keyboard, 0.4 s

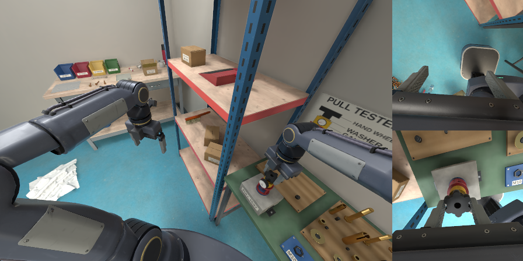R 299 488 282, 0 100 0, 30 0 -95, 47. L -180 400 358, 0 100 0, 95 0 -33, 110. Base. Camera 667, 0 66 75, 100 0 0

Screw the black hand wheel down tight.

R> e30 z13
